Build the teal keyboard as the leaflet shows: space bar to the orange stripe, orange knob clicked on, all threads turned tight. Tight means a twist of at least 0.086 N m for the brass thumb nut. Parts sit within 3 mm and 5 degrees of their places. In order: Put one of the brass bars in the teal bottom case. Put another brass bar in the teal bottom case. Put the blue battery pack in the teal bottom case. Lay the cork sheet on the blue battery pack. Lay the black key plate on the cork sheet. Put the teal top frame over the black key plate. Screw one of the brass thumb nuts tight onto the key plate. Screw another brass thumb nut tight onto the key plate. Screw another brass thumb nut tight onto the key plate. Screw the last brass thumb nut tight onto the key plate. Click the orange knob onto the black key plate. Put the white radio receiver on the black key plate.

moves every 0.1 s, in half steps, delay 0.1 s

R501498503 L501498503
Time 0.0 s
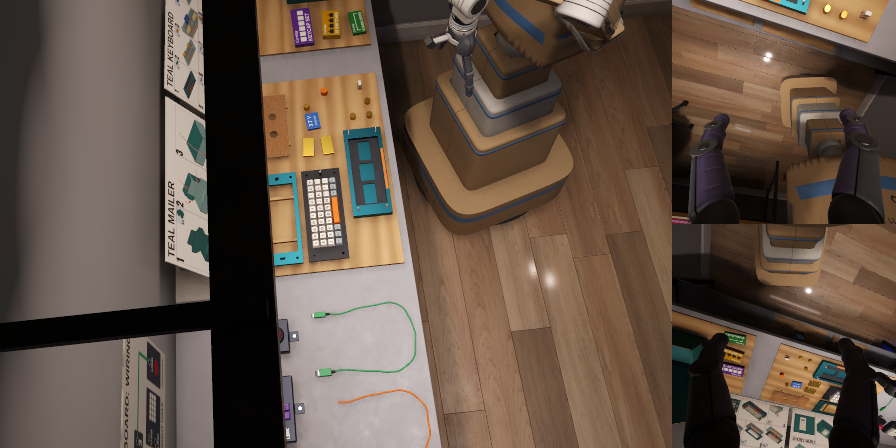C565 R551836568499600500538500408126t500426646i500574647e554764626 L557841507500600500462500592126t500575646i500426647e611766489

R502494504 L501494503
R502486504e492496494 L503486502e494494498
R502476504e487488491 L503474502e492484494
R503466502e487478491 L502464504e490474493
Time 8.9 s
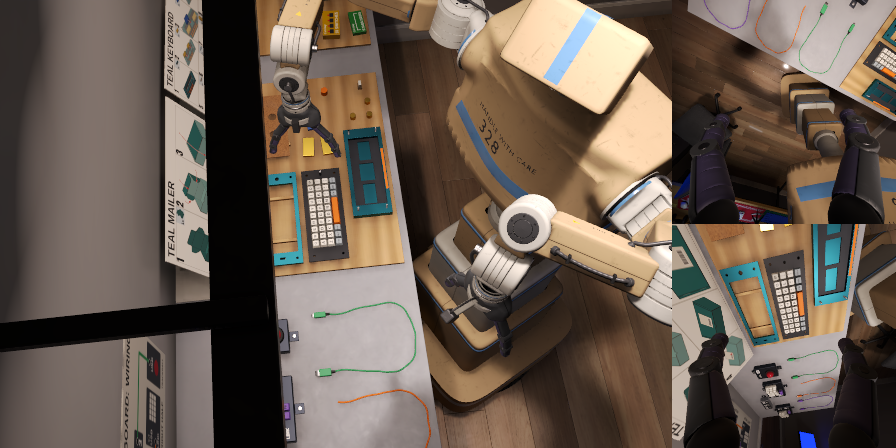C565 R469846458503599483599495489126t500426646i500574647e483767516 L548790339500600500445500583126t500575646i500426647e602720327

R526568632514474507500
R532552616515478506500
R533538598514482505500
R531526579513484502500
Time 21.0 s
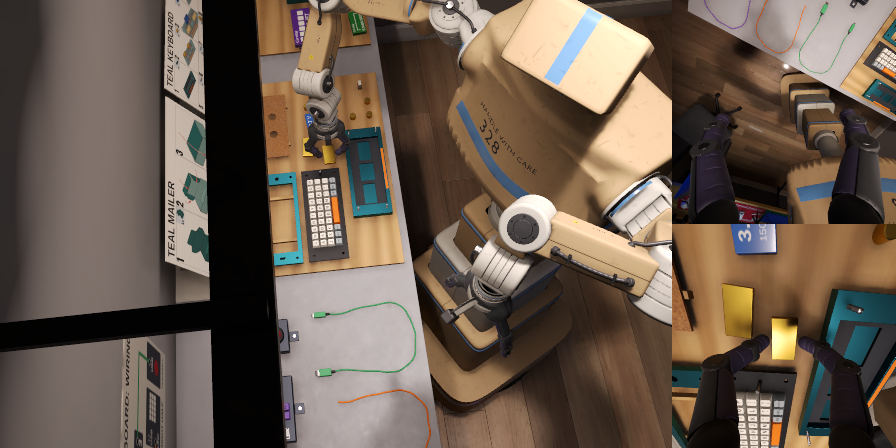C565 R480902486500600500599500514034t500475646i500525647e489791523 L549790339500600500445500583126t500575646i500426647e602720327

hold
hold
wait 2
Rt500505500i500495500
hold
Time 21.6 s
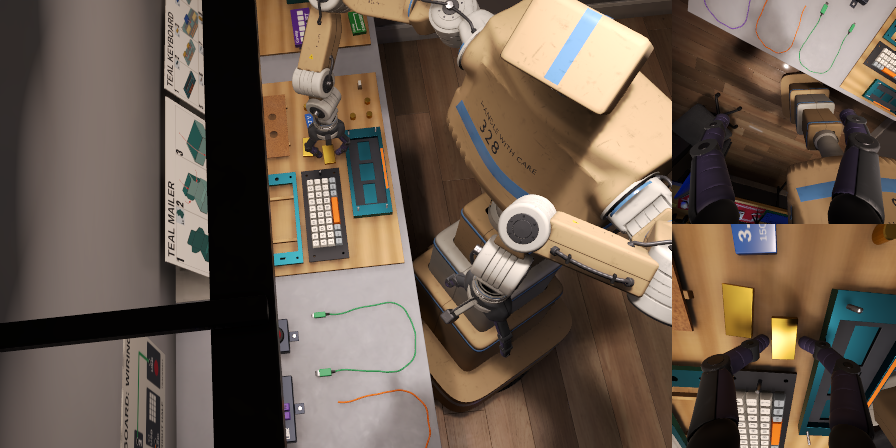C565 R480901486500600500599500513034t500475646i500525647e489791523 L548790339500600500445500583126t500575646i500426647e602720327

Rt500505500i500495500
Rt500499500i500498500
Rt500506498i500490497
Rt500513495i500481492
Rt500519493i500474489
hold
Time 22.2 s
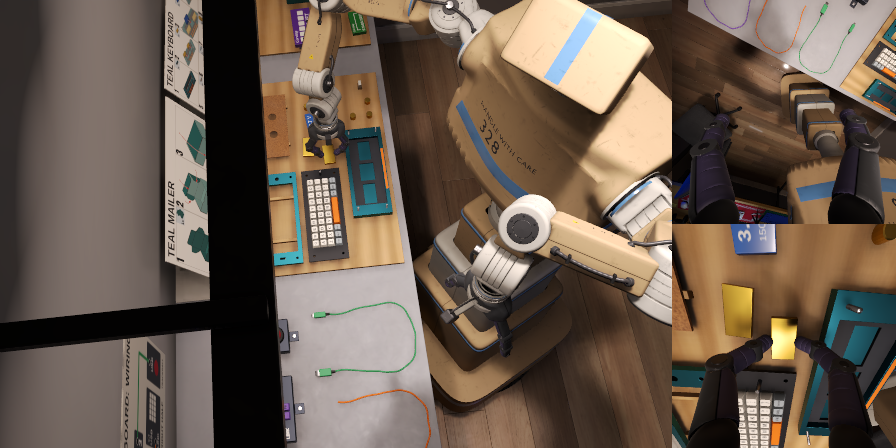C565 R480901486500600500599500513024t500479646i500520646e489791523 L548790339500600500445500583126t500575646i500426647e602720327

Rt500516494i500478491
R502500501t500507498i500487495
R500498500t500508497i500486494
R500496500t500509497i500484494
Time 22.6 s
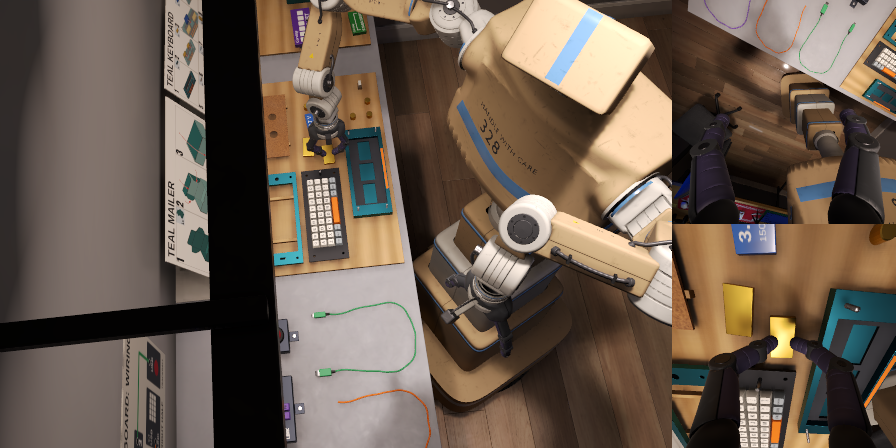C565 R480901486500600500599500514013t500485644i500514644e489791523 L549790339500600500445500583126t500575646i500426647e602720327

hold
R503496499t500511495i500482492
hold
hold
R503484499
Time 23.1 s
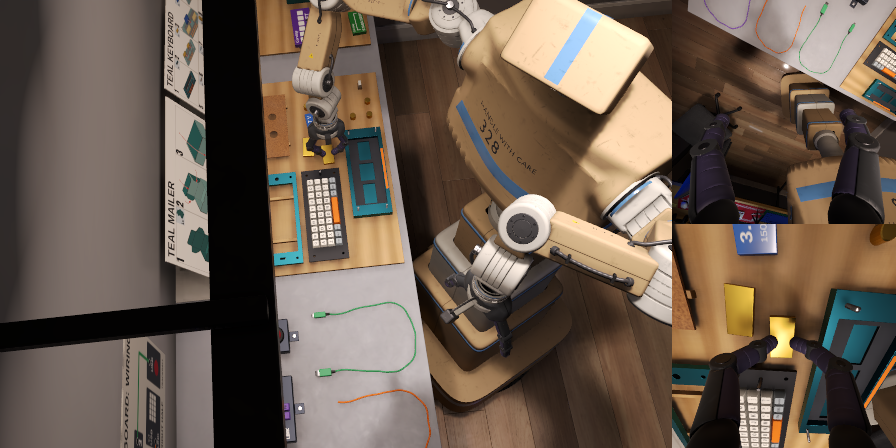C565 R480901486500600500599500513013t500484644i500514645e489790523 L548790339500600500445500583126t500575646i500426647e602720327

R503470499
R503456499
R507442500500502500500
R519432501
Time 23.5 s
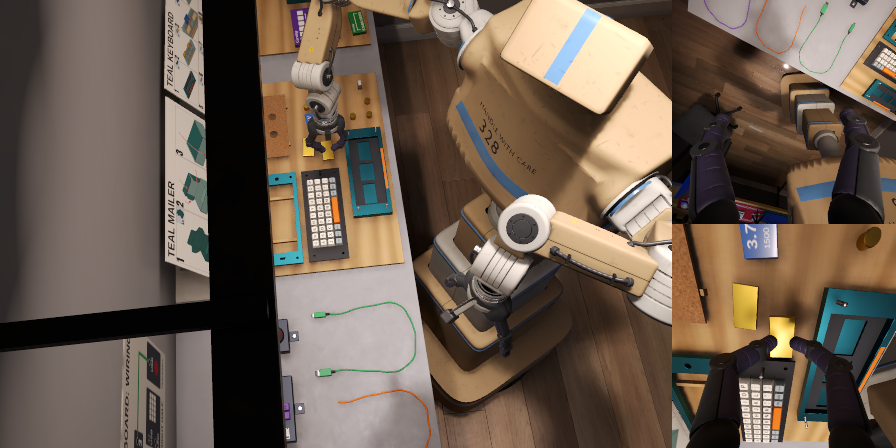C565 R480894486500600500599500513013t500484644i500514645e490788525 L548790339500600500445500583126t500575646i500426647e602720327

R539438503
R565460504501502498500
R589484505501504498500
R589508505500504500500
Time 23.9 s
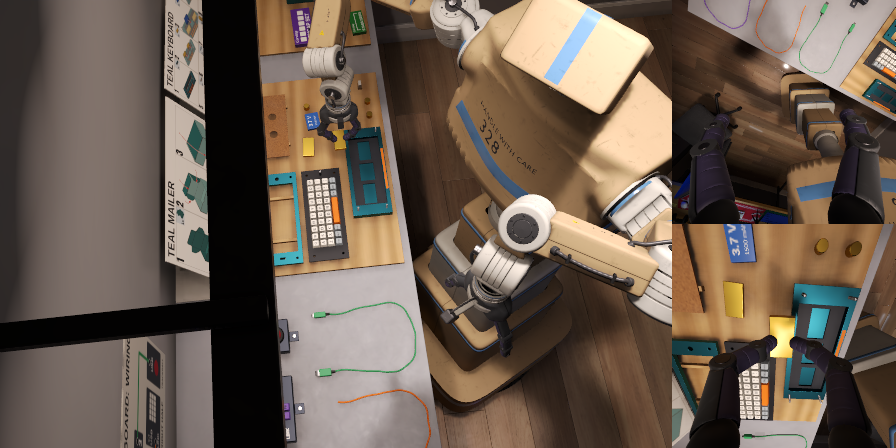C565 R491883487500600500599500512013t500484645i500514645e493783531 L549790339500600500445500583126t500575646i500426647e602720327

R577524504500504500500
R548534504
R521534502
R504520501
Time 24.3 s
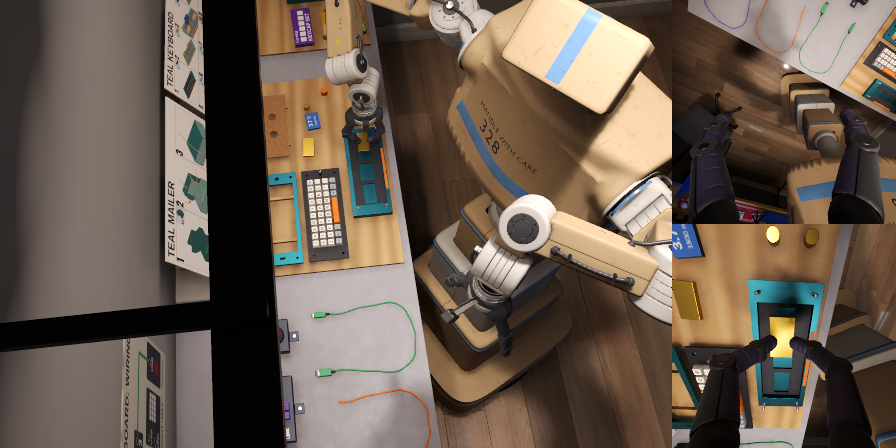C565 R504890488500600500600500509013t500484645i500514645e494787531 L549790339500600500445500583126t500575646i500426647e602720327

R503504499
hold
hold
hold
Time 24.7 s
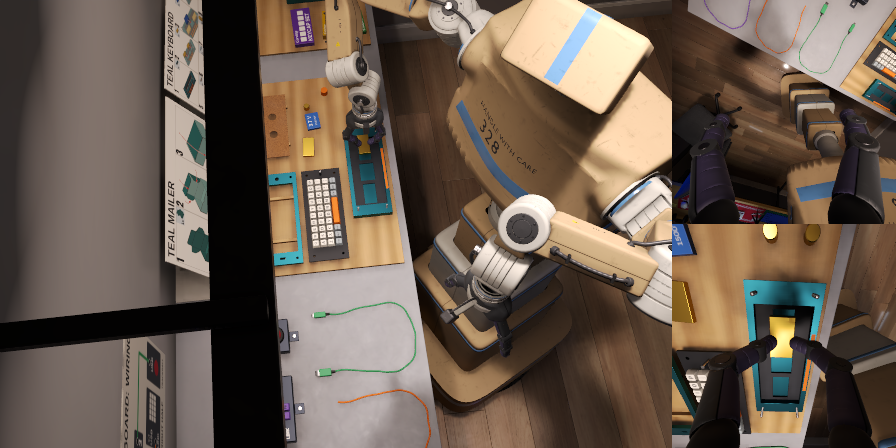C565 R504892488500600500600500509014t500484645i500514645e494788531 L548790339500600500445500583126t500575646i500426647e602720327

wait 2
R503504499507500500500
R506512499512500501500
R504514498513500502500e475518456
R503514499511502502500e481516458
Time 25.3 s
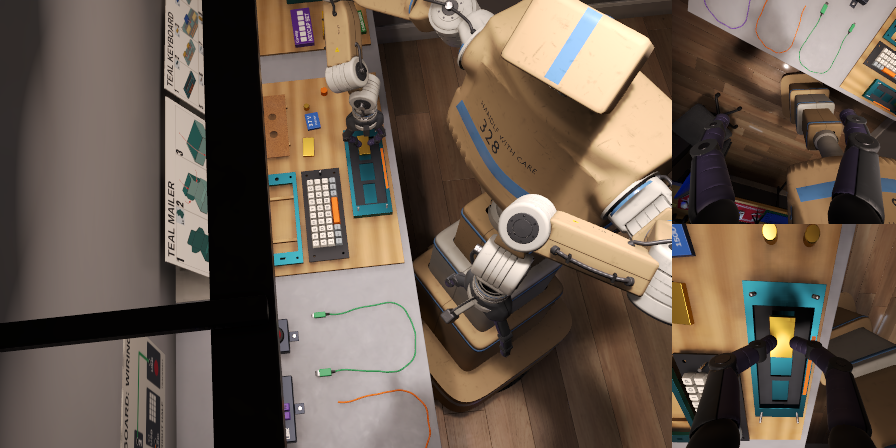C565 R504893488500600504600500509014t500484645i500514645e491790527 L548790339500600500445500583126t500575646i500426647e602720327

R503514499
R503514502502500501500
R503508502
R503504499
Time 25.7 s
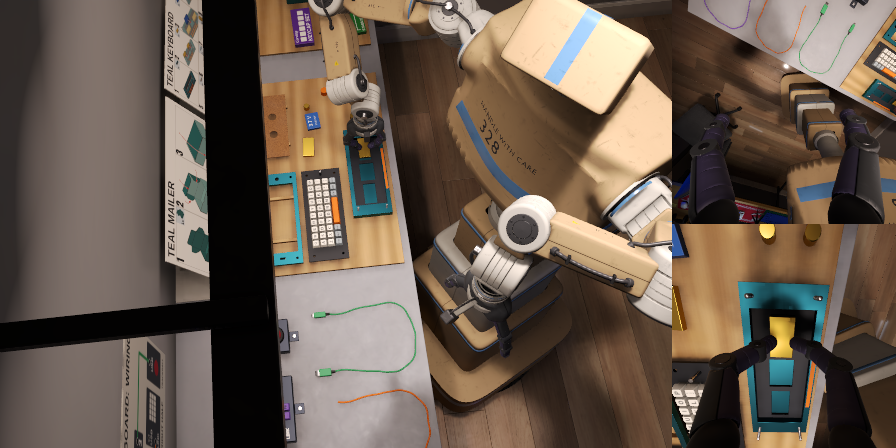C565 R504897488499600509600500509014t500484645i500514645e489793522 L548790339500600500445500583126t500575646i500426647e602720327

R502502497
R503502495
R503498495
R502496497
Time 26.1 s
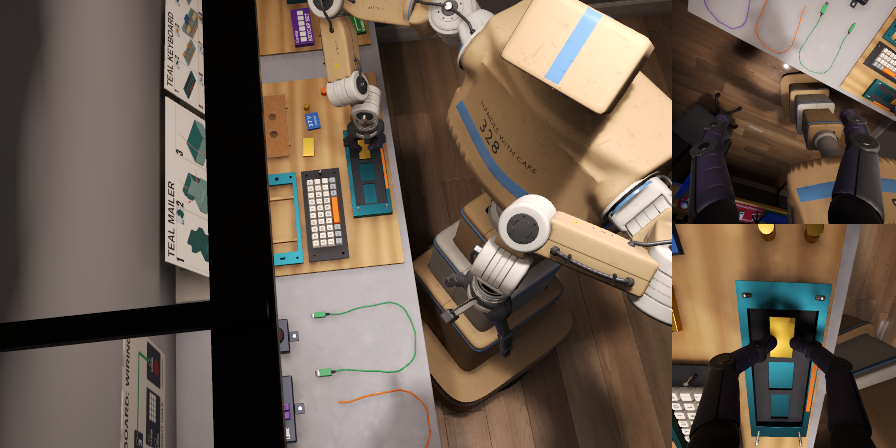C565 R504899487499600509600500509014t500484645i500514645e489794521 L548790339500600500445500583126t500575646i500426647e602720327

R502496497
hold
hold
hold
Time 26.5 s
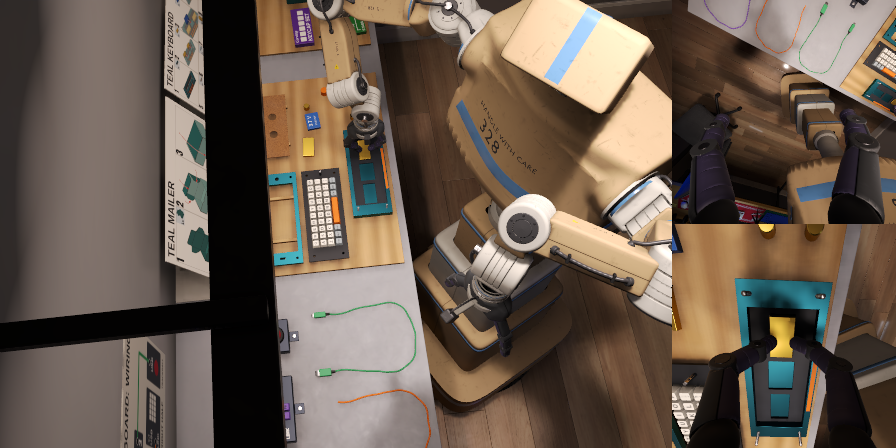C565 R504899487499600509600500509014t500484645i500514645e489794521 L548790339500600500445500583126t500575646i500426647e602720327

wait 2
Rt500510496i500484493
Rt500503498i500494497
Rt500494501i500506501
Rt500491502i500511502
Rt500490502i500513502
Rt500494501i500508501
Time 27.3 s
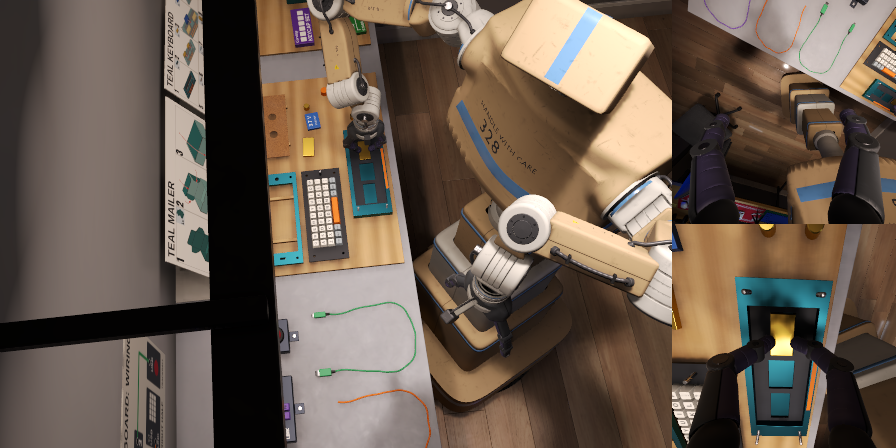C565 R504898487499600509600500509021t500480645i500517645e489794520 L548790339500600500445500583126t500575646i500426647e602720327

Rt500498500
hold
hold
hold
R503492499496500499500
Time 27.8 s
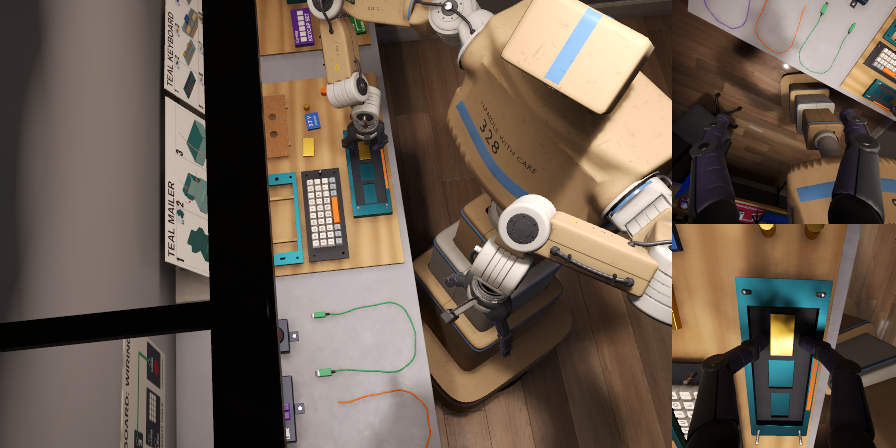C565 R504898487499600509600500509034t500474646i500525646e489794521 L548790339500600500445500583126t500575646i500426647e602720327

R503480502485500497500
R502464501484500499500
R499450502490500500500
R480446501
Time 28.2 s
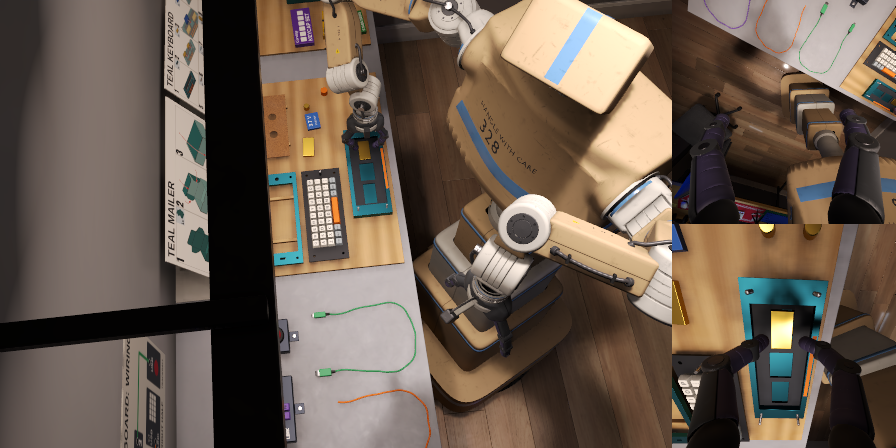C565 R504893487500600501600500509034t500474646i500525646e492790528 L549790339500600500445500583126t500575646i500426647e602720327

R451456505500504500500
R424472508
R412486512500506500500
R406494513500506500500
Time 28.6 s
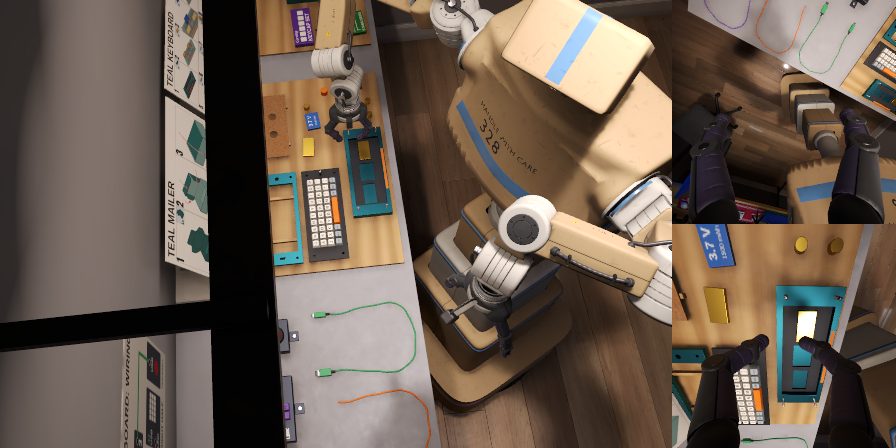C565 R492886489500600500600500507034t500474646i500525646e494784533 L548790339500600500445500583126t500575646i500426647e602720327

R402496515500506500500
R413506511502506501500
R431526509
R455538506501502503500
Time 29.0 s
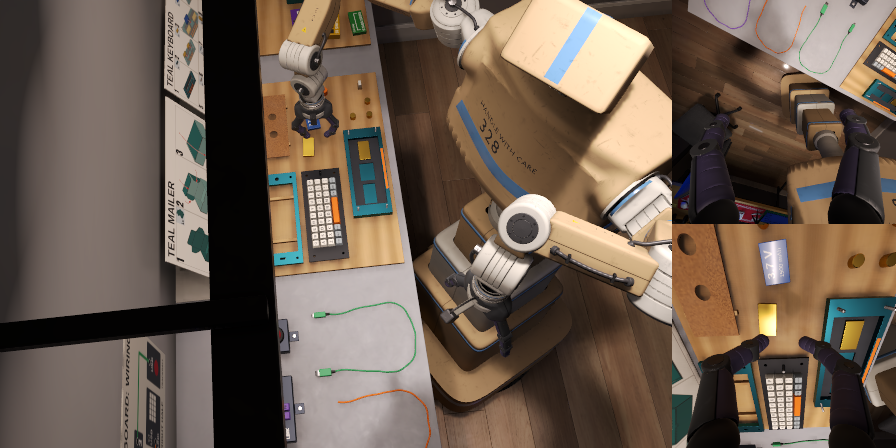C565 R471887492501600500600499502034t500474646i500525646e492783530 L548790339500600500445500583126t500575646i500426647e602720327

R481540504
R499530502
R504512501
hold
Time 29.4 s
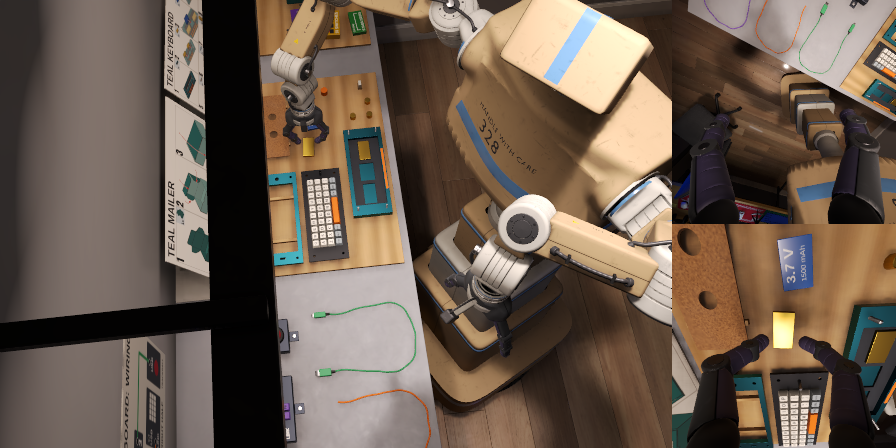C565 R467895492500600500600500501034t500474646i500525646e489787525 L548790339500600500445500583126t500575646i500426647e602720327

hold
hold
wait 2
R503498499
R501504498
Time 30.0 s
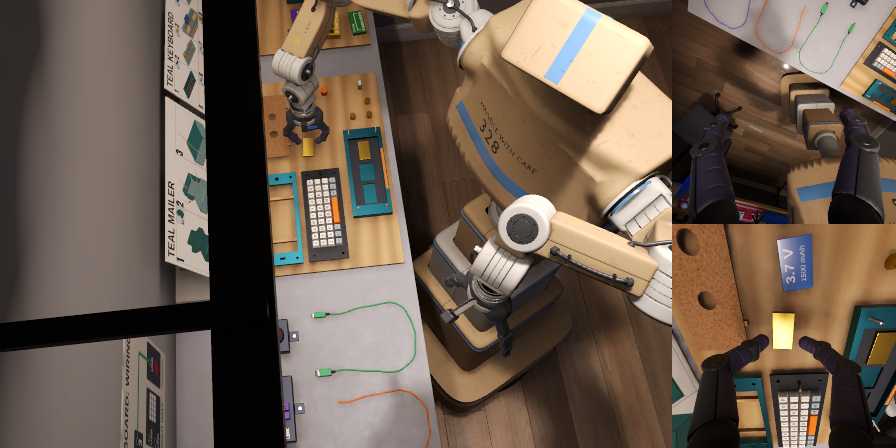C565 R467895492500600500600500501034t500474646i500525646e490787525 L548790339500600500445500583126t500575646i500426647e602720327

R501508498
R501508498e492502487
R503506499
R501506498
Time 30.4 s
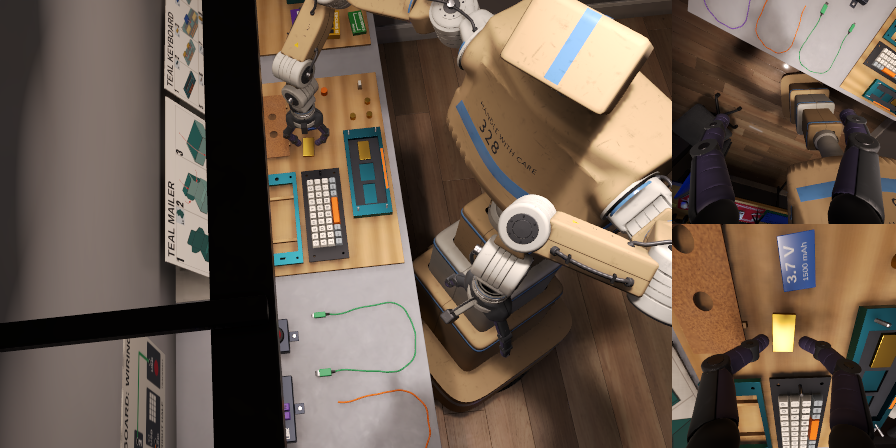C565 R466897492500600500600500501034t500474646i500525646e489788524 L548790339500600500445500583126t500575646i500426647e602720327

R502508501500498500500
R502508501
R503508499
R503506499
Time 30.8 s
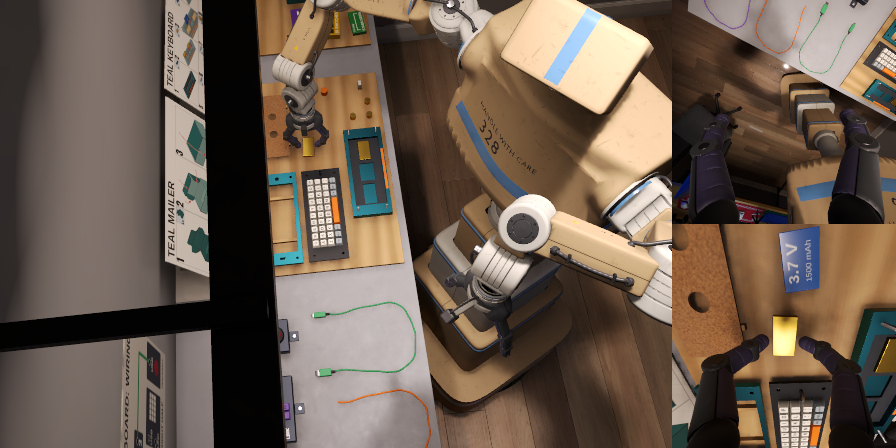C565 R466900492500600500600500502034t500474646i500525646e488789523 L548790339500600500445500583126t500575646i500426647e602720327

R503504499
hold
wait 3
Rt500505500i500496500
hold
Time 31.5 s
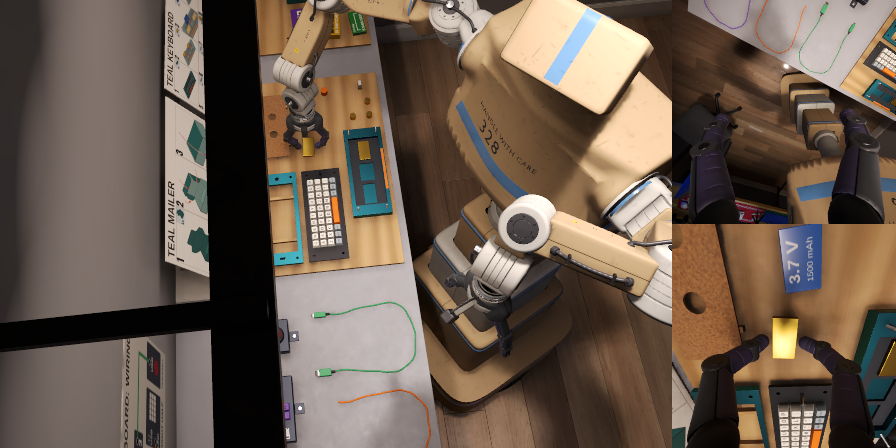C565 R466901492500600500600500502034t500474646i500525646e488790522 L548790339500600500445500583126t500575646i500426647e602720327

Rt500505500i500496500
Rt500505500i500496500
Rt500503500i500496500
Rt500503499i500496499
Rt500506497i500492497
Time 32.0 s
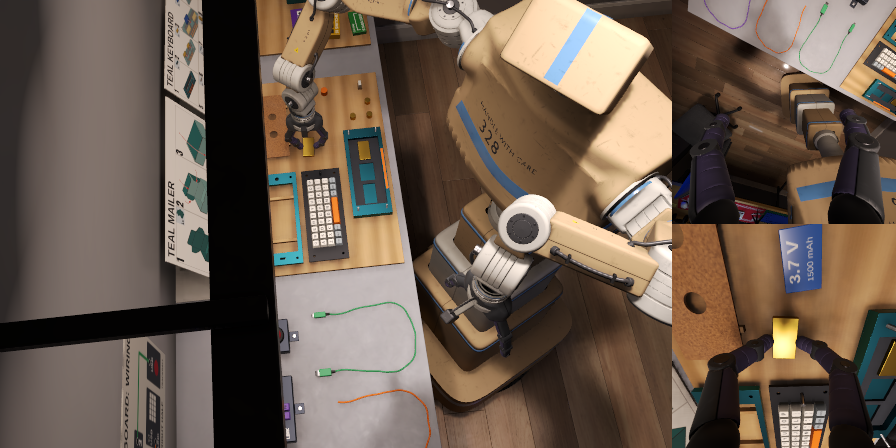C565 R466901492500600500600500502025t500480646i500521647e488790522 L548790339500600500445500583126t500575646i500426647e602720327

Rt500507497i500491497
R503496499
R503496499t500505499
R503496499t500503500i500494499
Rt500503500i500493498
Ri500492497
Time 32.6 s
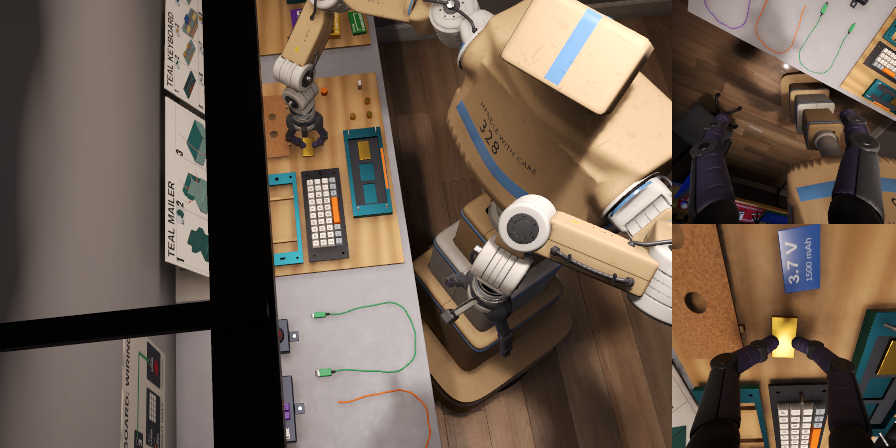C565 R466900492500600500600500502014t500486644i500516645e488790522 L548790339500600500445500583126t500575646i500426647e602720327

Rt500504499i500491497
Rt500505498i500489496
Rt500506498i500488496
Rt500507497i500487495
Rt500508497i500486494
Rt500509496i500484493
Ri500483493
Rt500510495i500482492
Rt500511495i500481491
Rt500512495i500480491
Rt500513494i500479490
R503494499
R503484499
R503468499
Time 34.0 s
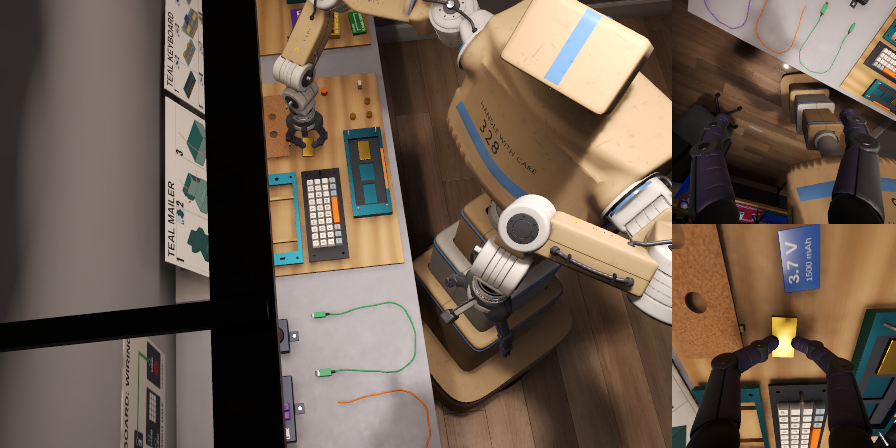C565 R466900492500600500600500502014t500486645i500516645e488790523 L548790339500600500445500583126t500575646i500426647e602720327

R503446499
R507432497
R524434480
R545446458501498498500
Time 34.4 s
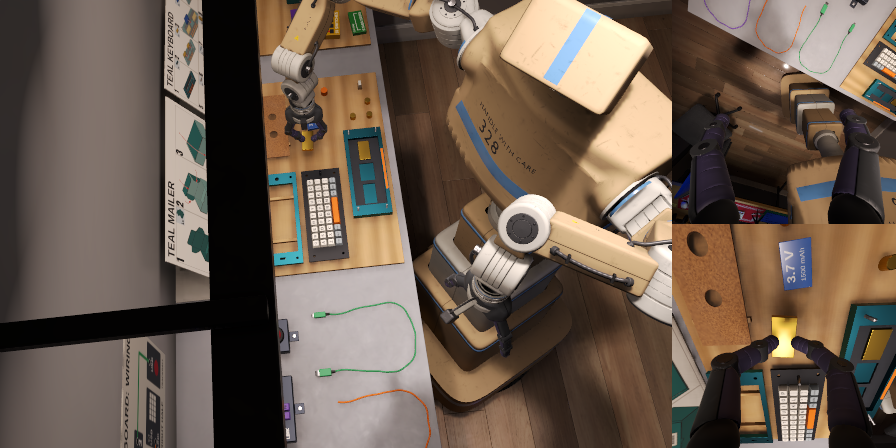C565 R467890492500600500600500502014t500486645i500516645e490785527 L548790339500600500445500583126t500575646i500426647e602720327

R564468442501496498500
R576488431500496500500
R584498427500496500500
R584498427501496498500e468514434
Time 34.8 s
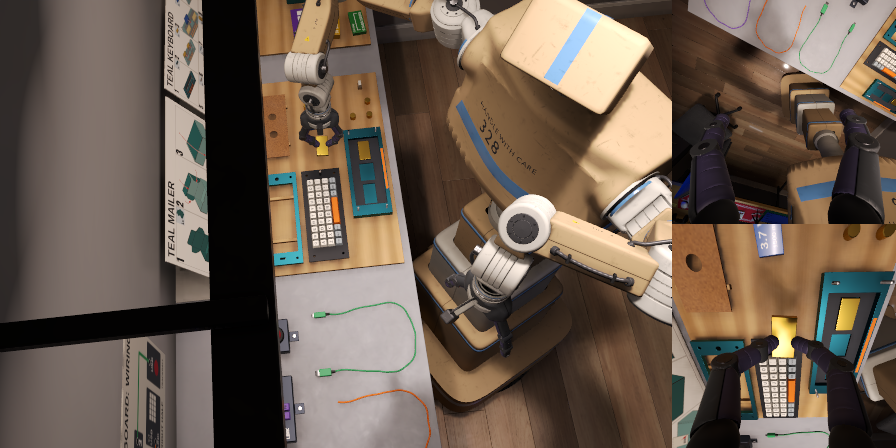C565 R479883481500600500600500504013t500486645i500516645e488784525 L549790339500600500445500583126t500575646i500426647e602720327

R583496428501496498500
R581498427500496500500
R579508431498496499500
R567518442499496497500
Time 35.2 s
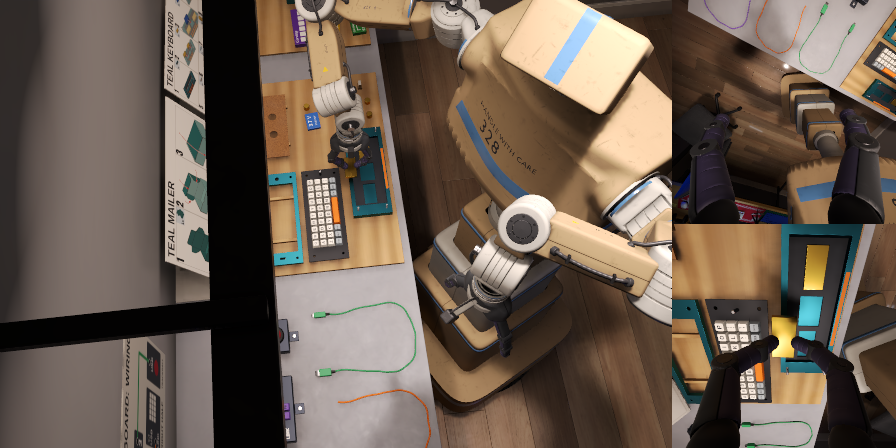C565 R497883465500600500600500507013t500486645i500516645e482789509 L548790339500600500445500583126t500575646i500426647e602720327

R544530465
R519536486500498500500
R506524499
hold
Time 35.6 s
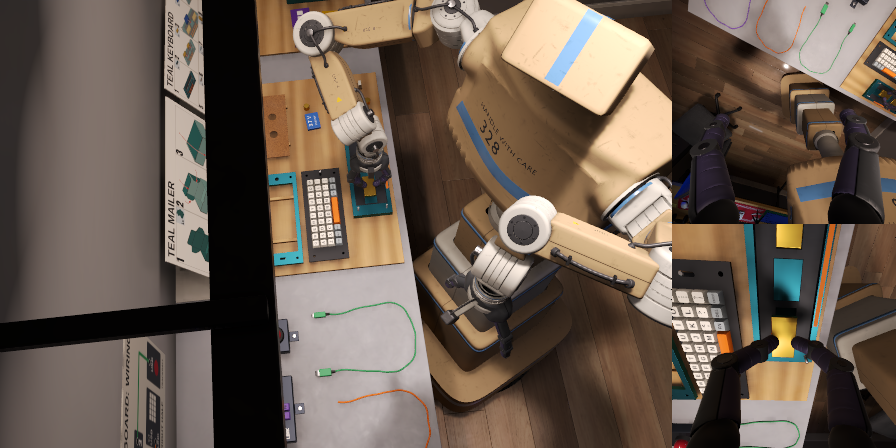C565 R506890456501600500600499510013t500486645i500516645e481796496 L549790339500600500445500583126t500575646i500426647e602720327

hold
hold
hold
hold
hold
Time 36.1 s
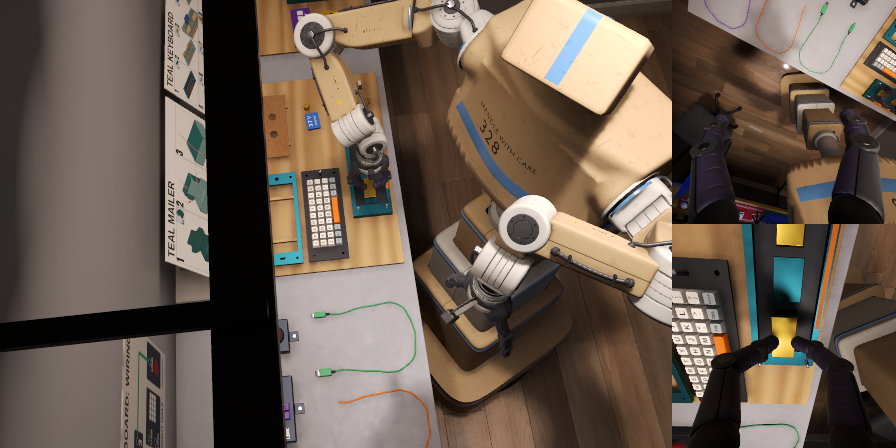C565 R506891456500600500600500510013t500486645i500516645e481797496 L549790339500600500445500583126t500575646i500426647e602720327

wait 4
R504506501506502502500
R506512502513502502500
R506514502513500502500
R504512501511500502500
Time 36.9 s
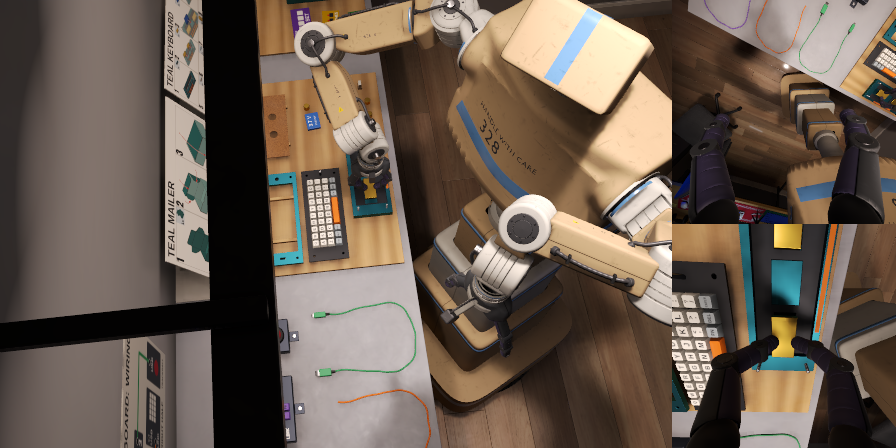C565 R507893456500600506600500509013t500486645i500516645e481798492 L549790339500600500445500583126t500575646i500426647e602720327

R504514501
R503512502
R502510501
R500506500
